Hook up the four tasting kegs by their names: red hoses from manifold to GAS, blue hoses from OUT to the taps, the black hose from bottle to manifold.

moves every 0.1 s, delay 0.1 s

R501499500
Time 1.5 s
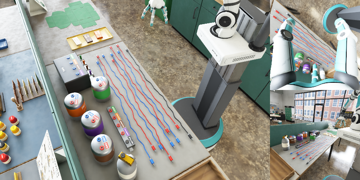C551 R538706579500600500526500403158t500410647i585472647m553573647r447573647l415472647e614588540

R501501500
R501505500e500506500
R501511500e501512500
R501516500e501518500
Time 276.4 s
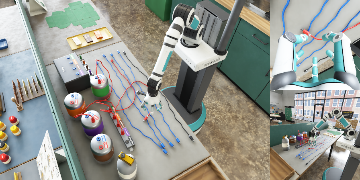C551 R530796451500600500595500532075t500455647i543486647m526537647r473537646l457486646e568658509

R501502502500492500500
R500500501500498500500
R500499501
hold
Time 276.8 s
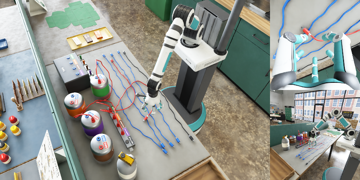C551 R530797451500600500591500542075t500455647i543486647m526537647r473537646l457486646e567659508

hold
R496506500503500497500t500502500i498501500m499498500r501499500l501501500
R492513499506500493500t500505500i495502500m497495500r503496500l505502500
R489515498507500491500t500509500i492503500m495493500r505494500l508503500
R489514498507500492500t500510500i490503500m494491500r506492500l510503500
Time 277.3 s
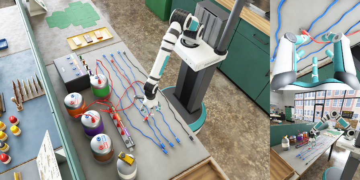C551 R527801451507600507590491542069t500458647i541487647m525534647r474535646l459487646e564663505

R490514498507500492500t500505500i490503500m496494500r507491500l510503500
R491515499507500493500t500505500i495502500m497496500r502497500l504501500
R496517501504500496500t500504500i496501500m497497500r503496500l504501500
R502518503t500504499i496501499m497496499r502497499l503501499
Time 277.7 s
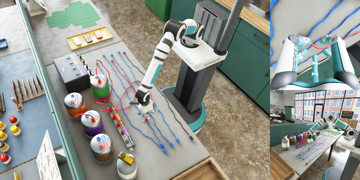C551 R523808450518597517588476540052t500466647i531490647m520527647r480527646l468490646e557676500

R504516504500500500500t500510496i486504494m492488494r508489495l513504495
R504513504t500501500i499500500m500499500r501499500l501501500
R502508503t500504499i495502498m497495498r503496498l505502498
R501504502t500496502i506498503m504505503r497504503l495498503
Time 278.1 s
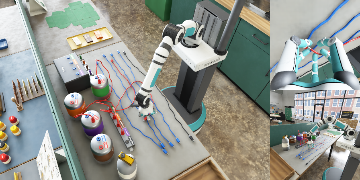C551 R525815451519597518588476540038t500472645i524492644m515521644r484522644l475492644e555681498

R501501501
R501500501i505499502
Rm501502501
hold
Rt500501501i498500500m499499500r501499500l502501500
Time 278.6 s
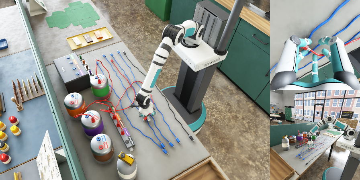C551 R525816451519597517588476540045t500470646i529491647m518525647r482525647l471490647e555682498

R501499501t500504501i495501500m497496500r503496500l505502500
R501499500t500508500i492503500m495493500r505493500l509503500
Rt500510500i490504500m493491500r507491500l511504500
Rt500511500i489504500m493490500r507490500l512504500
Rt500512500i488504500m493490500r507490500l512503500
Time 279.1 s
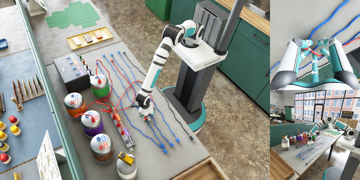C551 R525816451518597518588476540032t500476647i523493647m514519647r486519647l477493647e555682497

Rt500506497i493502497m496494497r504494497l510501496
Rt500516491i482506489m489485489r512483488l523504487
R501499501t500525485i474508481m483477481r518474479l534506477
Rt500525486i475508482m484478482r517476480l533505478
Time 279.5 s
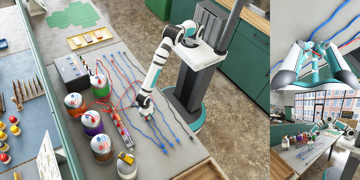C551 R525816451518597517588476540012t500483647i511496644m507509644r493511645l484499647e555682497

Rt500520488i480508485m486481484r514480483l528505481
hold
Rt500498502i507499505m502504504r497504504l498499502
Rt500498501i506499503m501503502r498503502l500499500
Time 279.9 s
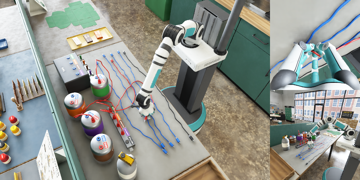C551 R525816451519597518588476540002t500489645i506497642m506506643r496506643l490497645e555682497

Rt500507496i495503497m494493495r505493495l512503493
Rt500517489i482507487m486482484r513482485l525507483
Ri481507487m486481484r513482485l525508483
Rt500513493i486505491m489484488r510487490l519506488
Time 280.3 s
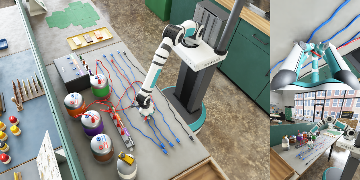C551 R525816451519597518588476540003t500489645i507498643m506509645r496505644l490497645e555682497

R500498501t500497501i506498504m501501501r497504503l497500501
R500493501t500501500i502500502m498498499r500500501l502502499
R500488502t500509495i491503495m491489492r506491494l514505492
R501482502t500501500i502500501m498499499r500501501l502501499
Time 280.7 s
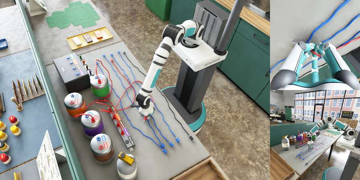C551 R525815450519597517588476540007t500487646i509497645m508510647r495507645l488496647e556681498

R501478501t500507496i493502496m493490494r505493495l511504493
R501481501t500513492i486505490m489483487r509487489l519506487
R500488501t500501499i501499501m498497498r501500500l504501498
R500494501t500506497i495502497m494492494r504495496l509504495
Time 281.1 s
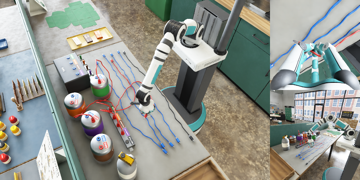C551 R525808451518597517588476540003t500489646i507498644m506509646r496505644l490496646e557676500

Rt500510494i489504493m490487490r508490492l515506490
Rt500512493i486504491m488484488r509488490l518507488
Rm490485489l517506489
Ri488504492
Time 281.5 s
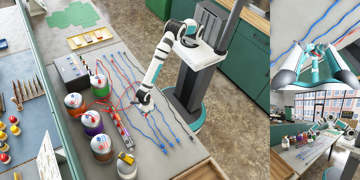C551 R525806451519597517588476540003t500490645i507498644m506509646r497505644l490496646e557676500

R501497502t500510494m490486489r507490492l515506490
R500489502
R500479502i489503493m490487490
R500468506498502502500
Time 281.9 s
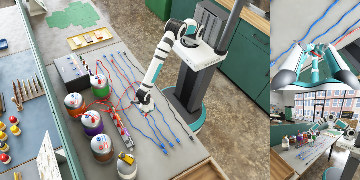C551 R525805451519597518588476540002t500490645i507498644m507509646r497505644l491496646e558674501

R499458510497505503500
R496449518496507504500
R494446526496508505500
R491449535496510505500
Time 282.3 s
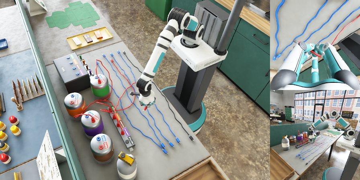C551 R524787455515598512592481535002t500490645i507498644m507509646r497505644l491496646e563660510

R489456542497513504500
R486463548498515503500
R485470552499515503500
R484477555499516503500
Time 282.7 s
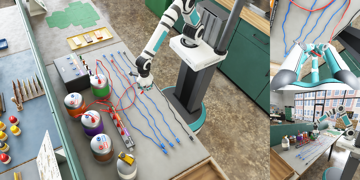C551 R519768472510599504598489518002t500490645i507498644m507509646r497505644l491496646e570644528

R482483557500518502500
R481490559500519502500
R480495559500519502500
R479498559501520501500
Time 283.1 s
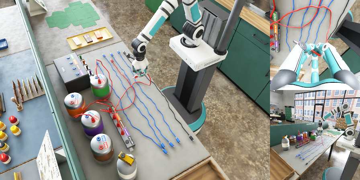C551 R511760497507600500599493491002t500490645i507498644m507509646r497505644l491496646e575637543

R479502559502521500500
R479506558502521500500l514506491
R478509557501520500500
R478511557501520500500
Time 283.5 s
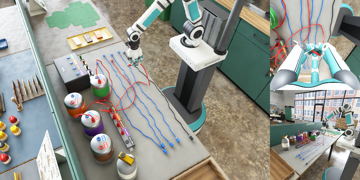C551 R502761522506600499592494460002t500490645i507498644m507509646r497505644l490496646e573636551

R477514557502520500500
R477516556502519500500m491487490r507490493
R477518554502518500500
R477520553502518500500
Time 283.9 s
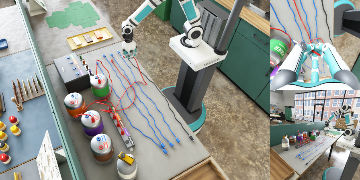C551 R492767547507600498575494435002t500490645i507498644m506509646r497505644l490496646e565639558

R477522553501517500500t500509495
R477524552501516501500i490503494r506491493
R477526551502516501500m491488491
R478527550502515501500l514506491
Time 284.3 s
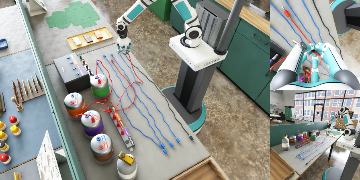C551 R481777570507600498555494417002t500489646i507498644m507509646r497504644l490496646e553646566

R477528549501514502500i491503494r506492494l513505492
R477530548501514503500t500508495m492488492
R477531547502513503500m492489492r506493494l512505492
R477532545502512503500t500508496i492503495
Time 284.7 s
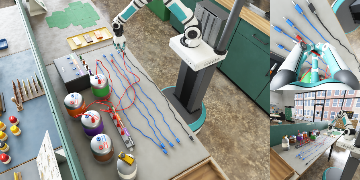C551 R471790593504600498535496406002t500489646i507498644m507509646r497504644l490496646e541658577

R478533543502511503500r505493495l512505493
R480532540502508503500
R482529535502505502500
R486522526t500507496i492502496m493490493l511505493
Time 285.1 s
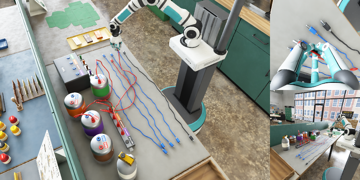C551 R461805612501600499520499402003t500489646i507498644m507509646r497505644l490496646e531673588

R490517518i494502497m494491494r504494496l510504494
R493517512t500505498i496501498m495493496r502496498l508504496
R495519509t500502499i499500500m497496498r500499500l504502498
R497516507500500501500
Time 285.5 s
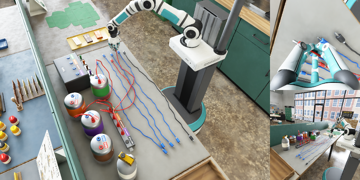C551 R455814622501600500518500402003t500489646i508498644m507510647r497505645l490496646e527685593

R498511505t500503498m497495497r501498499l506502497
R500505502
R501502500r500498499l505502497
Rt500503499i499500500m497496498l504502498
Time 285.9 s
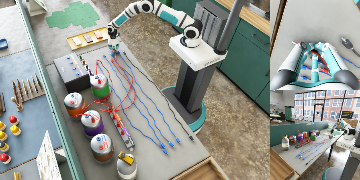C551 R454819624500600500518500402005t500488647i508498645m507510647r497506645l489496647e526690595

hold
Ri498500499m497495497r501498499l505502497
Ri499500499r500498499
Ri499500500m498496498r500499500l504502498
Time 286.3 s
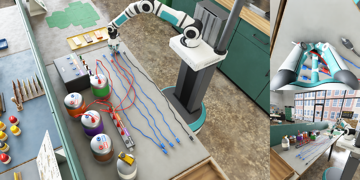C551 R454819624500600500518500402005t500488647i508498645m507510647r496506645l489496647e526690595

Rt500502499i500499500
Rt500498500i504498501m500500499r497503501l499500500
Rt500484501i517494502m509511501r488515502l486495501
Rt500475501i530490502m517523501r480526502l472491501
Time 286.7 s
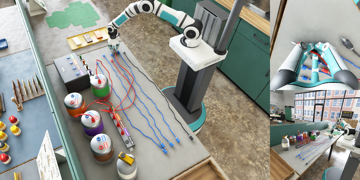C551 R454819624500600500518500402005t500488647i509497645m507510647r496506646l489496647e526690595

Rt500472500i531490501m518525500r480527501l470490500
Rt500471499i526491500m518524499r482524499l471491499
Rt500478498i520493499m514519498r487519498l478493498
Rt500484498i515495499m510514498r490514498l484495498
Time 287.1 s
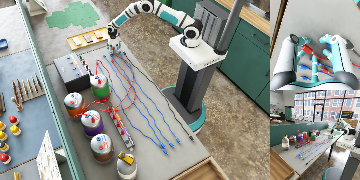C551 R454819624500600500518500402062t500461646i537488646m523531646r478531646l463488646e526690595

Rt500499500m506509499
Rt500506502m502502501r497505500
Rt500508502i505499501m496495502r499501501l504501501
Rt500502500i500500501m497496501r501498501l504501501
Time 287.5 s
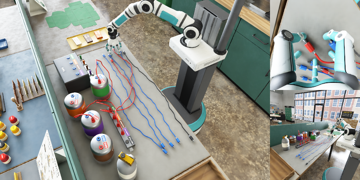C551 R454820624500600500518500402090t500449646i548484645m532544645r468544645l448483645e525690595

Rt500511497i482506497m489485497r511484498l518506498
Rt500519494i468510492m482475492r519474493l528509493
Rt500522493i467511489m481473490r520472490l530510490
Rt500518494i475508491m486480492r515479491l523508492
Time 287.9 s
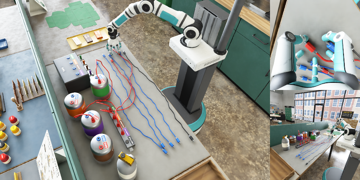C551 R454820624500600500518500402064t500460644i537488643m523532644r476532644l462488644e525691595

Rt500487505i519494507m511515507r490514506l485495506
Rt500480507i525492510m514520509r486520509l476492509
Rt500479506r484522509l473490509
Ri512497503r493509503l489496503
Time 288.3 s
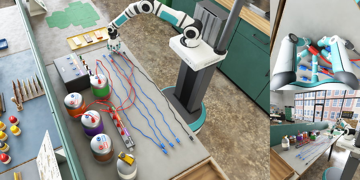C551 R454820624500600500518500402055t500463645i532489644m521528644r480528644l467490644e526690595

Rt500494501i508498501m504505501
Rt500500501r498502500
Rt500503500i506498501m502503501
R502501499
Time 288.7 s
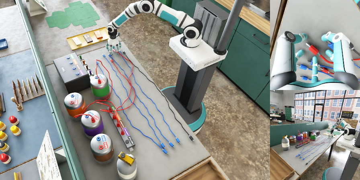C551 R454819624500600500518500402076t500452647i542486646m527536646r474536647l457486647e526690595

R502499499t500504499
R502496499t500502499r501500500
R502493500r501499500l500500499
R501488499i498501500m499499500l501500500
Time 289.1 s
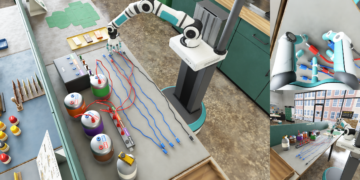C551 R454819624500600500518500402076t500455647i546485647m528538647r473537646l456486647e526690594

R501484498t500499500i497501499
R500481497m498498499
R500479495
R500478494
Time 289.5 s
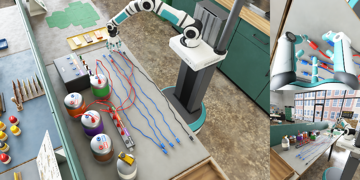C551 R454813624500600500518500402075t500455646i544486647m527537647r474537646l457486647e527685594

R499476493
R499479493
R500485495
R500492497
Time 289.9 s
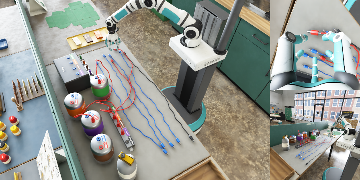C551 R453803621500600500518500402074t500455646i543486646m526536646r474536646l457486647e529679591

R501497499
hold
hold
hold
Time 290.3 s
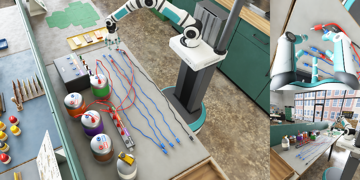C551 R453802620500600500518500402074t500455646i543486646m526536646r474536646l457486647e530678591

hold
hold
R502498498
hold
R502499499
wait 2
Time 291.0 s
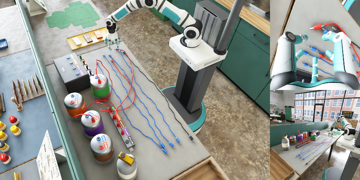C551 R453802620500600500518500402074t500455646i543486646m526536646r474536646l457486647e530678590

R502502505501492500500
R503506509503484500500
R503507511504481500500
R503507510503481500500
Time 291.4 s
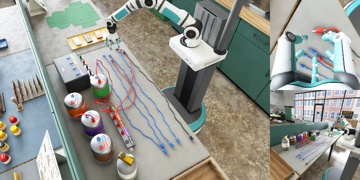C551 R453804622500600503533503406074t500455646i543486646m526536646r474536646l457486647e529679591

R504507510503481500500
R504507511503481500500
R503507510503481500500
R503507510504481501500
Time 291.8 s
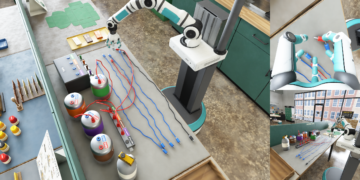C551 R454807628499600507559506419074t500455646i543486646m526536646r474536646l457486647e529681593

R503508510504482501500
R503507511503482500500
R503507511503481500500
R503508510503482500500
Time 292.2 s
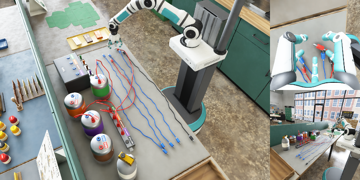C551 R455811632496599511580510440074t500455646i543486646m526536646r474536646l457486647e529682594

R503511505502490500500
R502514501501497501500
R501511500
R501506501
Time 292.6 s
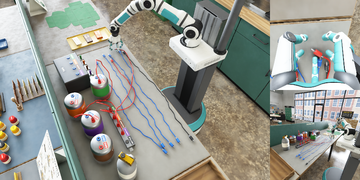C551 R456817635494599513587511452074t500455646i543486646m526536646r474536646l457486647e528685596

R502502504
R503500507
R503500509
R504500510
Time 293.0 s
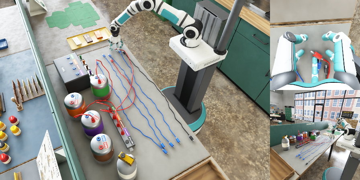C551 R456818637494599512587512451074t500455646i543486646m526536646r473536646l457486647e528687597

R504500510
R503500510
R503500510
R503498509r501501501
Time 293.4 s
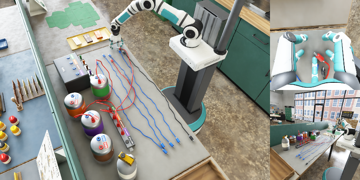C551 R457818641494599512587511451074t500455646i543486646m526536646r473536646l457486647e529688599

R503492506
R503483501500500500500
R509476494498503499500
R516474489497506499500
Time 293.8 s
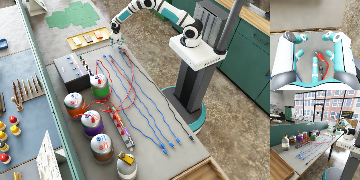C551 R458813643494599512586511451074t500455646i543486646m526536646r474537647l457486647e530686600

R521475485496508499500
R524479483494509498500
R524485483494509498500
R522489484494508498500
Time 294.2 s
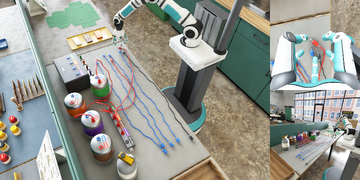C551 R467804636497600505580505440074t500455646i543486646m526536646r474537647l457486647e535674598

R516492489496506498500
R510495493498503499500
R505498496499501499500
R502499499
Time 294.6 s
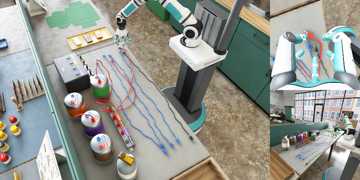C551 R473801632500600500575501434074t500455646i543486646m526536646r474537647l457486647e539669597

hold
hold
hold
R505511501500503500500t500503500i497501500m499498500r502496499l504502499
R508523503500505500500t500506500i494502500m497495500r504493499l507503499
